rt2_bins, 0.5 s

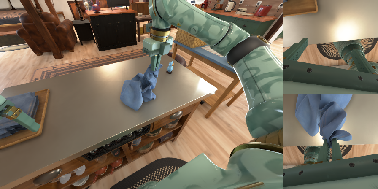R 488 -264 1112, 5 3 -100, 18 -98 -2, 7. L 427 237 1080, -1 -1 -100, -33 -94 1, 110. Base. Head -26 46. Camera 150 -36 1354, 63 -30 -72, -44 -90 0

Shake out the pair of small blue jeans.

0 142 181 168 137 84 145 237 128 128 128 128 128 128 0 128 128 128 128 128
